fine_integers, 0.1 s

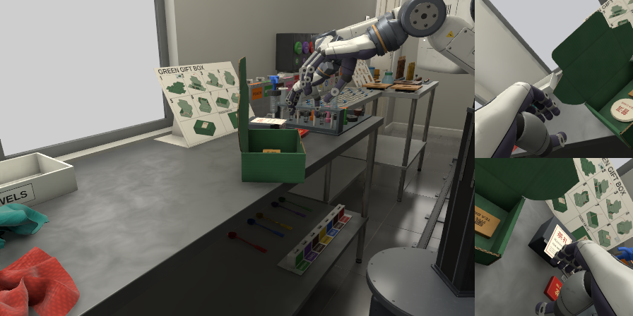R 507 -42 121, -7 -17 -98, 93 -37 -1, 66, tips 15 6 125, 21 87 125, 4 87 125, -13 87 122, -27 87 110. L 552 360 243, 35 -13 -93, -87 31 -37, 28, tips 15 -25 124, 21 -67 126, 4 -68 125, -12 -68 121, -28 -70 109. Base. Camera 714 1078 348, 2 -94 -33, -100 -1 -2
50717,-4196,12080,25123,17040,-2347,6562,1548,627,12458,2120,8686,12547,381,8691,12530,-1252,8749,12161,-2686,8727,10975,55219,36031,24301,-16656,23583,-4591,2755,1461,-2513,12431,2058,-6734,12567,383,-6801,12526,-1240,-6790,12127,-2776,-7020,10935,0,0,0

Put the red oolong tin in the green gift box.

48216,-8784,11256,25495,15946,-3050,6575,1554,602,12458,2116,8722,12544,384,8708,12533,-1249,8767,12162,-2743,8956,10897,55216,36040,24311,-16658,23580,-4574,2777,1450,-2525,12430,2055,-6727,12568,347,-6732,12506,-1239,-6721,12081,-2796,-7082,10937,3,7,4
